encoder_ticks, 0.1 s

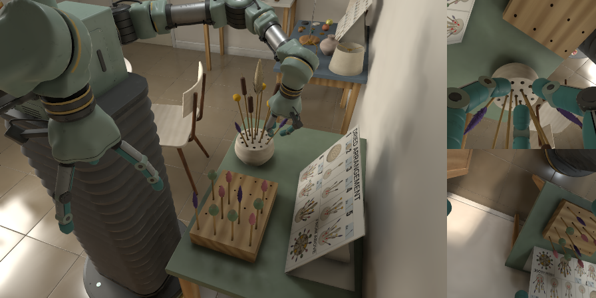R joints 118 53 -92 107 -115 131 100, 431 -282 498, 0 0 -100, 0 100 0, 142, tips 0 -82 147, 71 41 147, -71 41 147. L joints 98 30 -114 73 -105 103 -104, 552 245 278, -20 7 -98, -35 -94 0, 25, tips 0 21 146, 18 -10 147, -17 -10 146. Torso joints 480. Base. Camera 761 -485 862, -36 66 -66, 89 45 -4
3390,2651,997,3270,740,3534,3181,142,0,-82,147,71,41,147,-71,41,147,3168,2390,755,2876,854,3223,865,25,0,21,146,18,-10,147,-17,-10,146,480,0,0,2048

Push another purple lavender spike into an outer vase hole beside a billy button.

3390,2651,998,3270,740,3534,3181,142,0,-82,147,71,41,147,-71,41,147,3147,2346,809,2955,823,3181,935,25,0,21,146,18,-10,147,-18,-10,146,480,0,0,2048
